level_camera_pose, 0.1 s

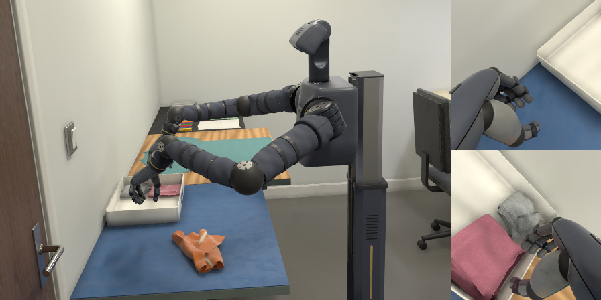R -296 648 2172, 16 99 2, -97 16 -19, 45, tips 15 17 124, 21 76 126, 4 77 126, -12 77 122, -27 79 109. L -288 609 1699, 4 98 17, 97 0 -24, 28, tips 15 -25 124, 21 -69 125, 4 -69 125, -12 -69 122, -28 -71 109. Base. Camera 748, -1 26 97, 100 6 0
R426662793516599502403516481045t500500500i500500500m500500500r500500500l500500500 L428652675504598517597500476028t500500500i500500500m500500500r500500500l500500500 B500500500

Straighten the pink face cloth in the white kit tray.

R428664791510599502406510467044m500501500r500501500 Lt500501500m500499500
